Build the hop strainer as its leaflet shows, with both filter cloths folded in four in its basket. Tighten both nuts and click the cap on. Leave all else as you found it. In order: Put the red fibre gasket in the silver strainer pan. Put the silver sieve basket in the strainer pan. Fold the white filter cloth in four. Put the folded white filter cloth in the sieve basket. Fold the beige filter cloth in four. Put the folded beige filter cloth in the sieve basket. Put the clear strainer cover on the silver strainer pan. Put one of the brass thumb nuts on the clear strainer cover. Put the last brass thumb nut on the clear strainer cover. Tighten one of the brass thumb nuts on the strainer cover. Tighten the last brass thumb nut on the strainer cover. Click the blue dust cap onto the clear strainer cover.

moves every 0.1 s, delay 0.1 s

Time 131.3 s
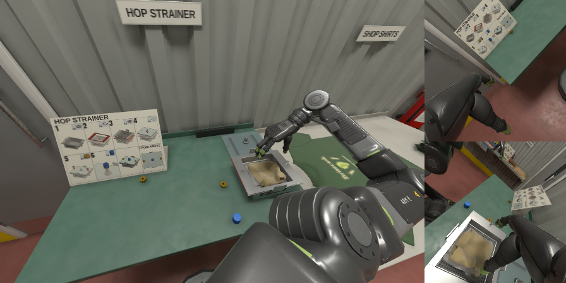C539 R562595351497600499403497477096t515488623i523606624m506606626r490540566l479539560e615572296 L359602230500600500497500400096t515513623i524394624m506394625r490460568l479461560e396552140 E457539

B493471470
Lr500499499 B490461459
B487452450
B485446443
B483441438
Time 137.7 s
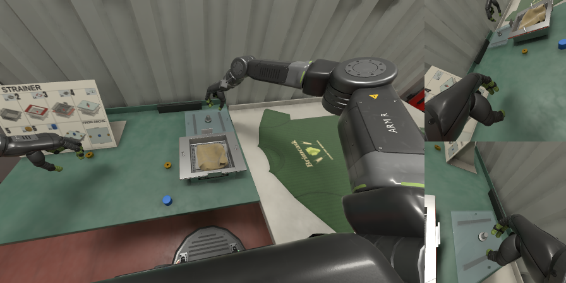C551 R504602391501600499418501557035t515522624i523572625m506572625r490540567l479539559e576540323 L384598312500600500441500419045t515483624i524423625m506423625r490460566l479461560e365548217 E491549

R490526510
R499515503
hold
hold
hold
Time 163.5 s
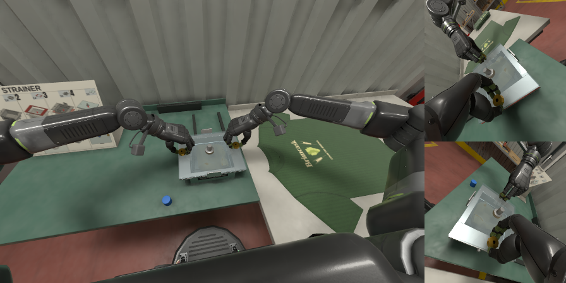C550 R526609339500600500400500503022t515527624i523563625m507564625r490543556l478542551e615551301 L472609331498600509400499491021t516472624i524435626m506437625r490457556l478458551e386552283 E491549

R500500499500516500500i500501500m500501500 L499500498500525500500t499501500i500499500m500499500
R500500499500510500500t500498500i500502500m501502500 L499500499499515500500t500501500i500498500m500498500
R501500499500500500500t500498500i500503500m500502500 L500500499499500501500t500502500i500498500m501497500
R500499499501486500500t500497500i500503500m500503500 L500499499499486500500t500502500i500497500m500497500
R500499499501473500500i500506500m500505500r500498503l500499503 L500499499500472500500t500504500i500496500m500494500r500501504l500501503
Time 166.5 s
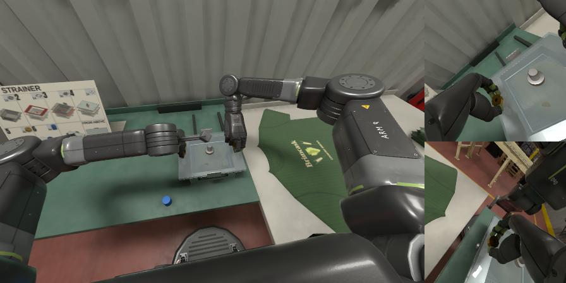C551 R526610339500600500506500400021t514528624i523565625m506564624r491541557l479540552e582547322 L473610330500600500507500400021t515472624i523436625m506435625r490459558l479460552e396566290 E491549

R501498499500554500500t504517495i499491497m500493497e541499481 L499499498500554499500l500499499
R501499499500552501500t504518495i498490497r499501499 L499500498501553499500e478477481
R501499499500550501500r500502499 L499500499501551499500t499488497r500499499e487468491
R501499499501547500500t504519494i498489497m500492497 L499499499500547499500t499489497
R501498499500545500500t504520494 L498499499500544499500
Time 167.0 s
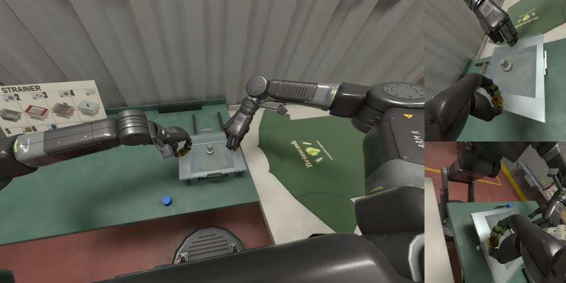C551 R526610339500600500427500431021t514528624i524565625m506564624r490542556l478541551e601547313 L473610330499600500427499431021t515471624i524436626m506434625r490458556l478458551e384556280 E491549

R501498499500545500500e529491476 L498500500500545499500
R501499499500545500500 L499500500500546499500
R500498499501544500500t504518494e520482479 L499499500500545499500
R500499499501540500500 L499499500500541499500
R500499498501537500500t504516495e508480488 L499499500500537500500e522506519
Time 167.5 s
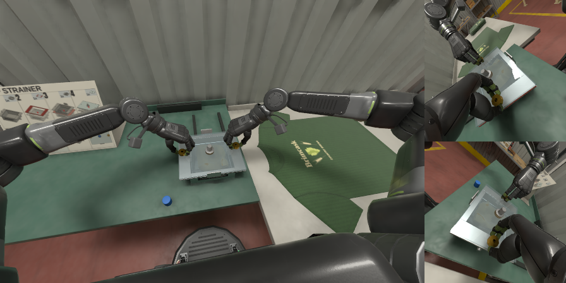C550 R526610339501600499400501500021t515529624i524566626m507565625r490543556l478541551e613543302 L472610331500600500400500499021t515471624i524436626m506434625r490457556l478458551e388558285 E491549

R500499498501535500500 L499499500500536500500
R500499498500534500500e505497494 L499499500500535500500
R500499497500533500500m499492497e506515496 L499500499500534500500e526500519
R500499497500535500500e505526500 L499499500500535500500
R500499498500541499500 L500499500500541500500
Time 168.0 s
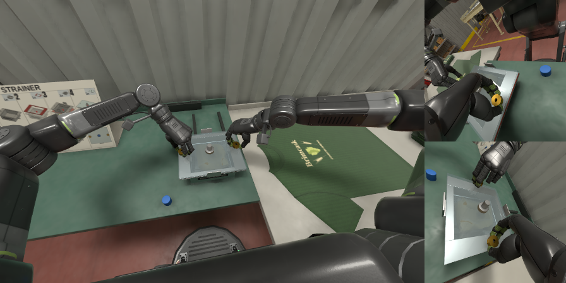C551 R526609339500600499417500555021t515529624i524565626m506565625r490543556l478541551e616539298 L472609330500600500417500555021t515471624i524436626m506434625r490457556l478458551e399559293 E491549

R499500498500548499500e488527515 L500500500500547500500e540497522
R499499498501551499500 L500499500500551501500
R499499498501551500500t503514496i499490497m500493497 L500499500500550501500t500491498i499506499m500506498e540484518
R499499498501543499500t501505499i499496499m500497499 L500499499500543501500t500496499i500502499m500502499e531480513
R499499498500534499500t499500500i500501500m500501500 L499499499501533500500t500501500i500499500m500499500e522477509
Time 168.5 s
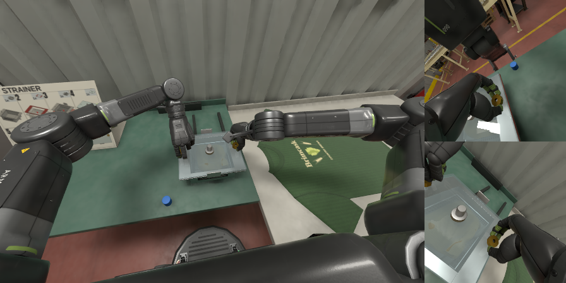C551 R526610339499600500479500598021t516529624i524566626m506564624r490543556l478541551e610550306 L472610331500600500479500598021t515471624i524436626m506434625r490457556l478458551e417557303 E491549

R499499498500521499500t500499500i500502500m500502500 L499499499500521500500t500501500i500499500m500499500
Rt500499500i500502500m500502500 L499499499500509500500t500502500i500498500m500498500
R499499499500493499500t501498500i500502500m500502500 L500500499500493500500t500502500i500498500m500498500
R499499499500479499500t501496500i500504500m500504500 L500499499501479500500t499505500i500494500m500495500r500500501l500500501e487500496
R499499499500463500500e529494477 L499499499500463500500t500504500i500495500m500497500r500500503l500500503
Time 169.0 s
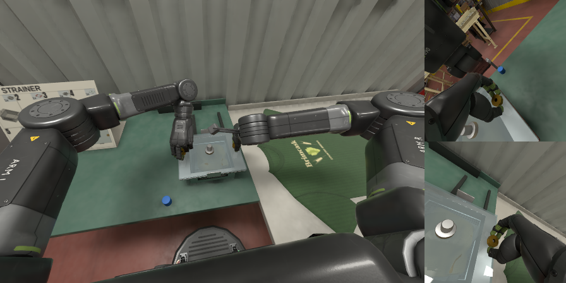C551 R526610339500600500508500600026t515527624i524568626m506567625r490543556l478541551e602551311 L472610331500600500508500600026t515474625i524433626m506432625r490457556l478458551e422552305 E491549

R500498499500452500500t500497500r500499502l500499502 L499498498500452500500r500503505l500501503
R500497499500449501500t499499500r500498506l500498505e532489470 L499499498500450500500r500502506l501502506
R499497499501452501500m500501501r500498504l500499504 L499499498500452500500i499500500r500501503l500501503
R499498500500455501500i500499500r500497504 L499499499500455499500r500500502
R500499500500458501500r500498504l501500502 L499499499500458499500r500500502l500500502
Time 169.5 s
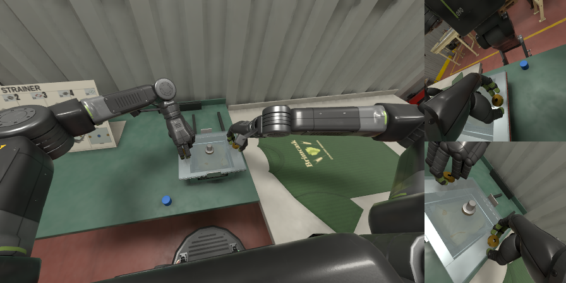C551 R526610338501600499440501580033t515523624i524572626m506570625r490541560l478540555e616547300 L472609331499600500440499580034t515478625i524428626m506429625r490460562l478460556e407553299 E491549

R500498501501461501500e501494498 L499499499501461499500
R499498500501462501500l500500502 L499499499501462500500r500500502
R499497500501461501500r500500502l500500502 L499498499500461500500r500500502l501500501
R499499499500459500500e489516511 L500499499500460499500r500500502e475489480
R499499499500459500500r500501501 L500499499500459499500
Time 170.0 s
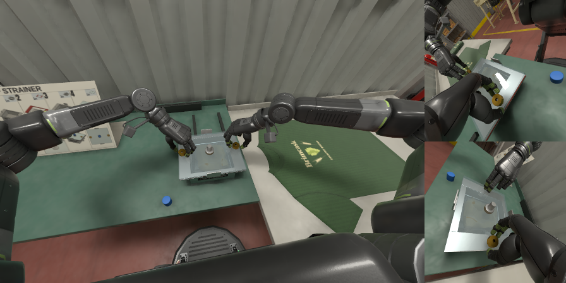C550 R526610339500600500403500525033t515523624i524571626m506571625r490539564l478540557e616546299 L472610331499600500403499524034t515478625i523429626m506429625r490460565l478460558e393553289 E491549

R499499498500460500500r500501501l500500501 L500499498501460499500l500501501
R499498499500462500500 L500498498500462500500
R499498499500463500500 L500498498500464500500
R499499499500464500500l501499501e474503521 L500498499500464500500
R500499499500464500500 L500499498500464500500e496503496
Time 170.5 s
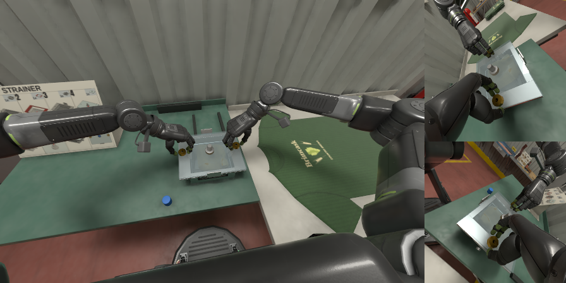C550 R526609339500600500408500460033t515523624i524571626m506571625r490540566l478540559e608552307 L472610331499600500408499460034t515478625i523429626m506429625r490460566l478461560e386544282 E491549

R500499499500463500500 L500499499500463500500e497524499
R499499499500461500500 L500500499500460500500e500542502
R499499499501454499500 L499498500501453500500e510542509
R499499499501447499500t500502500i500496500m500497500 L500498500501446500500t500497500i500503500m500503500
R500500499501443499500t500505500i500493500m500495500e456497520 L500499500501443500500t500494500i500506500m500505500
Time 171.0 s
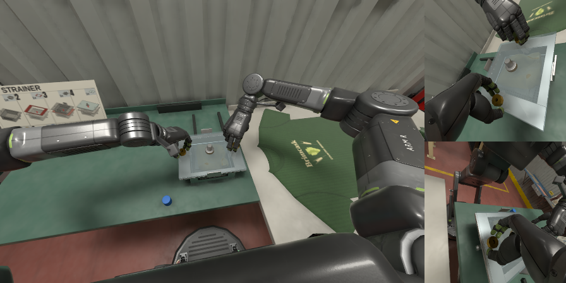C551 R526609339500600500452500412033t515523624i524571626m506571625r490540566l479539560e595553316 L472610330500600499452499412034t515478625i523429626m506429625r490460566l478461560e386554283 E491549

R500499499500444500500m500495500e460491516 L501499500501443500500i500506500m500505500
R501498499500453500500t500504500i500496500m500495500e469481511 L501498499500452501500t500495500i500506500m500505500
R500498499501463499500t500504499i499496499m500498499e476478507 L501498499500463501500t501494499i500503499m500502499
R500499499501478499500t501517495i498489497m500493497r500500498l500500498e484483504 L500499499500478502500t503481494i499509497m500508497r500500498l501499498
Rt502528490i497485495m500488494r500500497 Lt505470488i498514495m499512494r500500497
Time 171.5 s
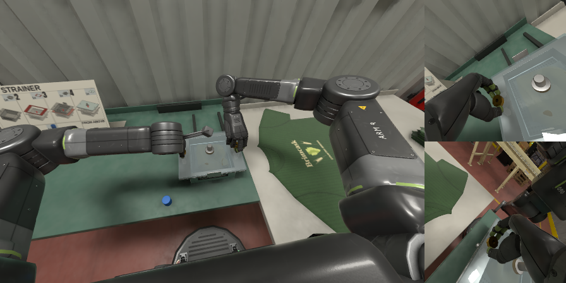C551 R526609339499600500533500406024t516526625i524565626m506565626r490540566l479539560e578546323 L472609330501600500533500406024t514474625i524435626m506434625r490460566l478461560e402561295 E491549

Rt501527490i498486495l501500497 Lt505474490i498512495m499510495l501500497
Ri498485495m500488495r500500497 Lt505474491i498514496m499511496r500500497l501500497
Rt500525492i498486496r500500497l501501497 L499498500499500500500t505475492r500500497
Rt500523492i498488496m499489496 Li498513496m500510497l500500498
Rt499520494i498489497m499491497r500500497l500500498 Lt505478493i498511496m500508497r500500497l500500498
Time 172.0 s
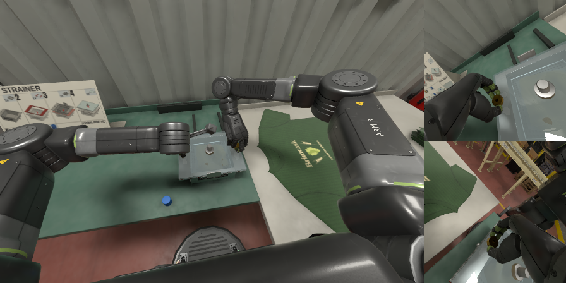C551 R526609339500600500541500409020t517528624i524563626m507564624r490540562l480539556e576545323 L472609330500600500541500409020t513471624i524436625m506437624r490460562l479461556e404561296 E491549

R500499498500505500500t499516495i499491497m500493498r500500497l500500498 L500499499500505500500t504487497i499507498m500503499l500500498
R499499498500514500500t498513496i499493497m500495498l500500498 L500499499500514500500t504489497i499506498m500502499r500499497l500499498
R499499498500526500500t498511497i499494498r500501497l500501498 L500499499500526500500t503489497r500499497l500499498
R499499499500538500500m500495498l500501498e520501494 L500499499500538500500l500499498
R500498499500547500500t500515496i498493498m500494498r499501499 L500499499500547500500t502488497r500499498
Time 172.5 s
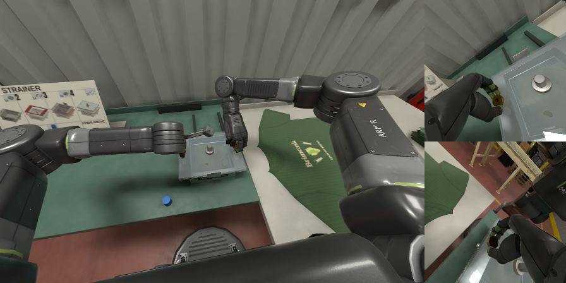C551 R526609339500600500525500403021t515527624i525563625m506565625r491540558l479540553e579546323 L472609330500600499525499403021t515472624i523435625m506436625r490459558l479460553e400561294 E491549

R500498499500553500500t501518495i498492498m500492498r499501499l500501499 L500499499500552499500t502485496i499508498m500504499l500499499e465489471
R500499499500553501500t502519494i498491497m499491497 L500499499500553499500t502484496r499498499
R500499499500551501500r500502499l500501499e540499480 L500499499500552499500t502481494i499510497m500506498e479483480
R500499499500548500500t502518495 L500500498500549499500t502480494i499512497m500507498e488471489
R500498500500546500500 L500499499500546499500t502479493i499513496m500508497e495471496
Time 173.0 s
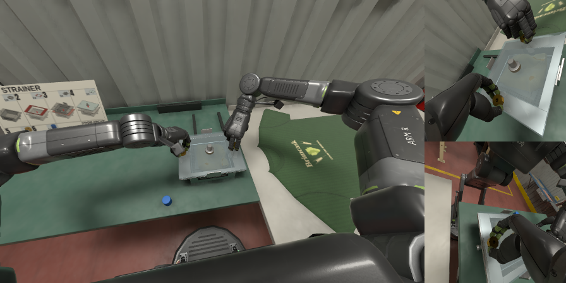C551 R526609339501600500444500417021t514528624i524562625m506565625r490542556l478541551e596546316 L472609331499600499444499417021t515472624i523435625m506436625r490458556l478458551e385555282 E491549

R500499500500542500500 L500499499500542499500
R500498500501541500500 L500499499500541499500t503481494i498512496m500507497
R500499500501542500500 L500499499500542500500
R500499500501544500500t502516496i499492498m500492497e522488478 L500499499500544500500t502482495i498511497m500506498
R501498500500541501500e516480482 L500499499500542500500
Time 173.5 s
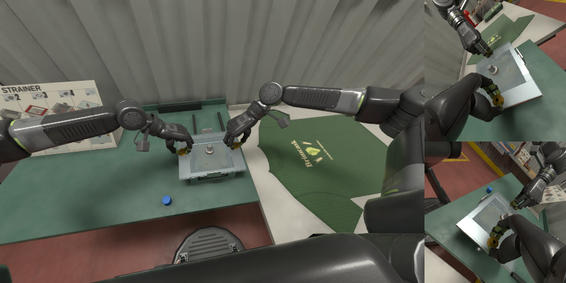C550 R526609339501600500403501476021t515528624i524563625m506565625r490543556l478542551e610544305 L472609331499600500403499475020t515471624i524435625m506436625r490457556l478458551e386550283 E491549

R501498499500538500500 L500499499500539499500t501484495i499511497m500505498
R501499499500535500500 L500499499500536500500t501486496i499510497m500504498
R500499498500535499500t501513496m500492497e505489493 L500499499500535500500t501489497i499508498m500503499e523503518
R500499498500534500500t501512497i498492498e506504495 L500499499501535500500
R500499498500534500500e505517498 L500499499501534500500
